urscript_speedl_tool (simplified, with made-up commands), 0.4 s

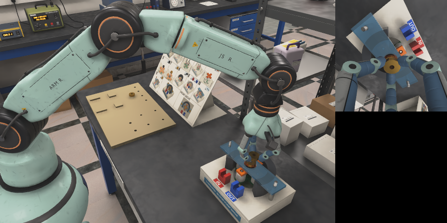R 228 514 512, -1 100 0, -83 -1 56, 23, tips 0 -19 146, 18 11 146, -16 9 146. Base. Camera 691, -2 58 82, 100 3 0

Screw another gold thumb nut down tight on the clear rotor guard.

speedl(in_tool([0.058, -0.155, 0.038, 0.01, -0.01, -0.31]), a=5)
rq_move(241)
set_thumb([0.000, 0.000, 0.000])
set_index([0.000, 0.000, 0.000])
set_middle([0.000, 0.000, 0.000])
set_base([0.000, 0.000, 0.000])
